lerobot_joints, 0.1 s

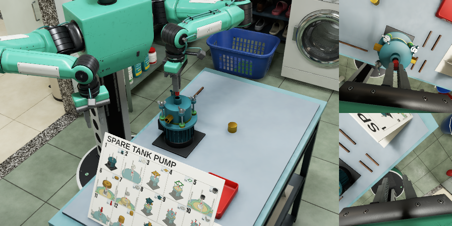R joints 131 56 -122 112 -69 86 58, 518 -313 260, -1 -1 -100, -16 -99 1, 32. L joints 102 21 -85 100 103 -97 -65, 527 15 272, 0 1 -100, 56 -83 -1, 10. Torso joints 630. Base. Camera 1564 -676 1123, -67 42 -61, 56 83 -4
{"right_j1.pos": 130.5, "right_j2.pos": 56.4, "right_j3.pos": -122.0, "right_j4.pos": 111.9, "right_j5.pos": -69.2, "right_j6.pos": 85.9, "right_j7.pos": 57.6, "right_grip.pos": 29, "left_j1.pos": 102.1, "left_j2.pos": 20.8, "left_j3.pos": -84.9, "left_j4.pos": 99.9, "left_j5.pos": 102.6, "left_j6.pos": -97.5, "left_j7.pos": -65.2, "left_grip.pos": 9, "t1.pos": 629.6, "forward.pos": 0.0, "left.pos": 0.0, "turn_left.pos": 0.0}

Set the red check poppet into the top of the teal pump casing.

{"right_j1.pos": 130.5, "right_j2.pos": 56.4, "right_j3.pos": -122.0, "right_j4.pos": 111.9, "right_j5.pos": -69.2, "right_j6.pos": 85.9, "right_j7.pos": 57.6, "right_grip.pos": 29, "left_j1.pos": 101.9, "left_j2.pos": 21.0, "left_j3.pos": -85.0, "left_j4.pos": 100.2, "left_j5.pos": 102.3, "left_j6.pos": -97.3, "left_j7.pos": -65.3, "left_grip.pos": 0, "t1.pos": 629.6, "forward.pos": 0.0, "left.pos": 0.0, "turn_left.pos": 0.0}
